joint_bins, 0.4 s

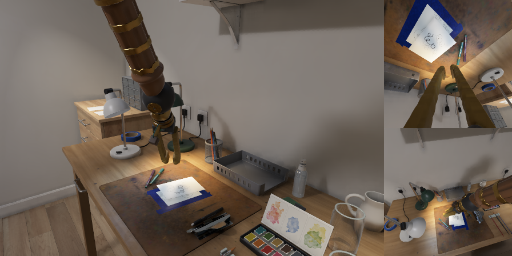R joints -28 24 123 79 10 -93, 723 443 850, 36 39 -85, -71 70 2, 18. Camera 263 -290 1254, 58 75 -31, 80 -61 1

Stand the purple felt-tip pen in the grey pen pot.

114 125 145 106 119 153 33
